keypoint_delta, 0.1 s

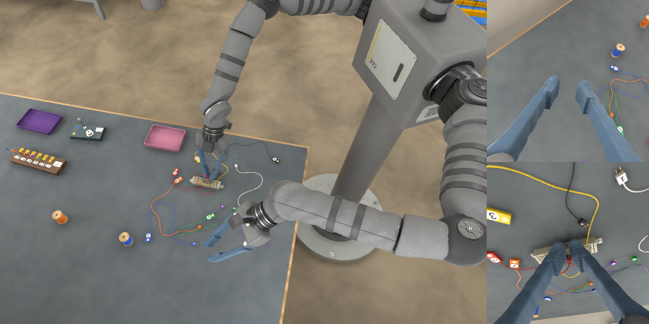R -133 987 593, -14 91 -39, 94 0 -33, 6. L -92 831 277, -73 64 -24, -31 0 95, 25. Camera 1016, -1 84 55, 100 2 0

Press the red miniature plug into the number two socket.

R500503500504499499496499502 L500500500
